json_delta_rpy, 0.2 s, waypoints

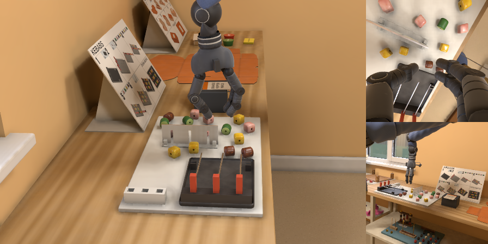R 613 29 138, -8 -6 -99, -78 -61 10, 35, tips 0 -29 176, 15 28 178, -15 28 178. Base. Camera 147 1182 651, 41 -82 -40, -90 -43 -4

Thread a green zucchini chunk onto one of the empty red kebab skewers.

{"arm": {"position": {"x": 15.9, "y": -88.1, "z": -9.1}, "rotation": {"roll": 0.0, "pitch": -0.2, "yaw": -11.8}, "thumb": {"thumb_x": 0.0, "thumb_y": -0.1, "thumb_z": 0.0}, "index": {"index_x": 0.0, "index_y": 0.1, "index_z": -0.1}, "middle": {"middle_x": 0.0, "middle_y": 0.4, "middle_z": -0.1}}, "base": {"forward": 0.2, "left": 0.6, "turn_left": 0.0}}
